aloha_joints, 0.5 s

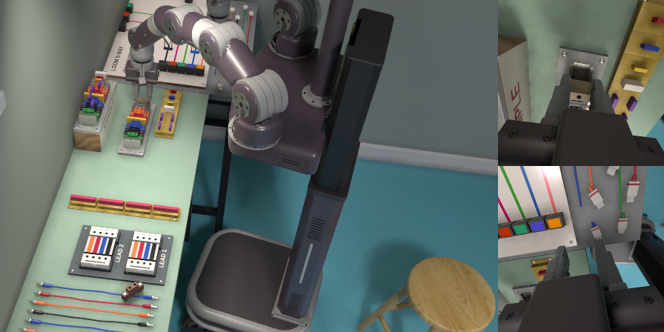R joints 31 48 6 124 10 2 36, 329 -351 122, 0 0 -100, -98 -22 0, 37. L joints -36 72 19 45 0 44 -42, 484 -120 63, -1 0 -100, -98 -21 0, 29. Torso joints 804. Base. Camera -127 1296 1378, 12 -69 -72, -95 -28 11
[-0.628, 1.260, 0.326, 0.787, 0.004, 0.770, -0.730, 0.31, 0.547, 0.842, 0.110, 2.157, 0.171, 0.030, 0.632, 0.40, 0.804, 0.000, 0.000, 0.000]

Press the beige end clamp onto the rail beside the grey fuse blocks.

[-0.627, 1.324, 0.308, 0.742, 0.004, 0.769, -0.732, 0.00, 0.546, 0.849, 0.103, 2.154, 0.164, 0.034, 0.640, 0.40, 0.803, 0.000, 0.000, 0.000]
